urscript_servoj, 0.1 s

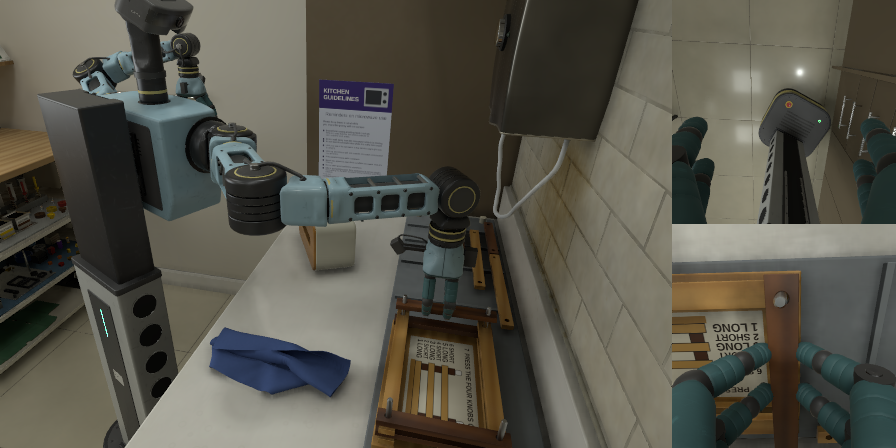R joints 86 128 -87 88 -88 90 116, 143 -689 78, 0 -2 -100, 91 42 0, 15, tips 18 -16 130, 19 16 130, -19 16 130, -19 -15 131. L joints 127 75 -96 130 -62 107 -3, 322 260 222, 0 0 -100, 48 -88 0, 112, tips 19 66 131, 19 -66 131, -19 -66 131, -19 66 131. Torso joints 696. Base. Camera -486 -946 563, 70 55 -45, 63 -78 2
servoj([1.5050, 2.2314, -1.5098, 1.5424, -1.5414, 1.5682, 2.0168]) # right
rq_move(220) # right
set_thumb([0.018, -0.016, 0.130]) # right
set_index([0.019, 0.016, 0.130]) # right
set_middle([-0.019, 0.016, 0.130]) # right
set_ring([-0.019, -0.015, 0.131]) # right
servoj([2.2249, 1.3039, -1.6691, 2.2626, -1.0826, 1.8633, -0.0489]) # left
rq_move(0) # left
set_thumb([0.019, 0.066, 0.131]) # left
set_index([0.019, -0.066, 0.131]) # left
set_middle([-0.019, -0.066, 0.131]) # left
set_ring([-0.019, 0.066, 0.131]) # left
set_torso([0.696])
set_base([0.000, 0.000, 0.0000])

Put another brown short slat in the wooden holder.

servoj([1.5071, 2.2307, -1.5626, 1.5474, -1.5453, 1.5187, 2.0204]) # right
rq_move(254) # right
set_thumb([0.018, -0.006, 0.126]) # right
set_index([0.019, -0.001, 0.122]) # right
set_middle([-0.019, -0.001, 0.123]) # right
set_ring([-0.019, 0.002, 0.123]) # right
set_base([0.000, 0.000, 0.0001])
